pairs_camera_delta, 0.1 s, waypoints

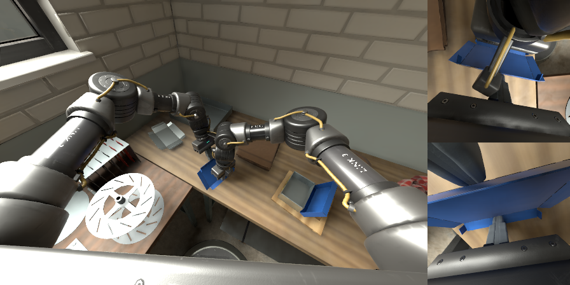R 44 174 712, 0 66 75, 73 -51 45, 0. L -16 76 697, 23 80 55, -73 52 -45, 0. Base. Head 3 49. Camera 1422, 0 -66 -75

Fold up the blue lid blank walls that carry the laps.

R: position x=+1 y=+6 z=+9 rotation rx=-0.2 ry=-0.2 rz=-0.2 | L: position x=+3 y=+1 z=+0 rotation rx=-0.5 ry=+0.3 rz=-0.1 | base forward=+1 left=+0 turn_left=+0.0 | head pan=-0.8 tilt=-0.1
